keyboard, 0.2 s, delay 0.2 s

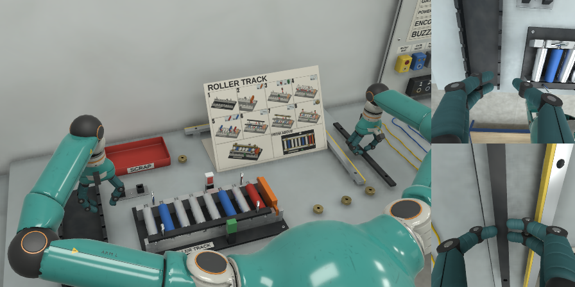R 514 972 1188, -1 100 0, -95 -1 -31, 14, tips 0 -18 130, 12 13 130, -12 13 130. L -289 830 801, 0 100 0, 95 0 31, 31, tips 0 25 145, 12 -24 147, -12 -24 147. Base. Camera 1003, 0 62 78, 100 0 0

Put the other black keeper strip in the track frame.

R> a33 r38 s14 e10 x14
